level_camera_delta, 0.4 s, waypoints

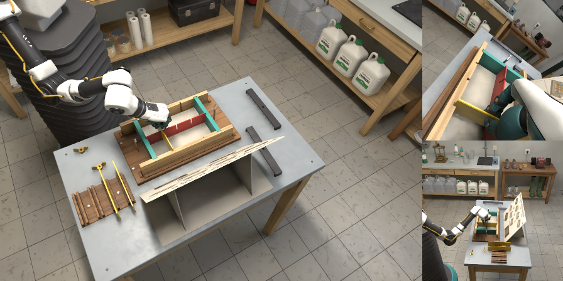R -151 883 661, 2 100 1, 92 -3 38, 0, tips 14 36 124, 23 49 125, 6 52 124, -10 43 56, -22 42 51. Base. Camera 970, 3 83 56, 100 -4 0

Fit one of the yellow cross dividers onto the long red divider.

R500516500500500500500t503515495i500497499m500495498r500500500l501499501 B500500500
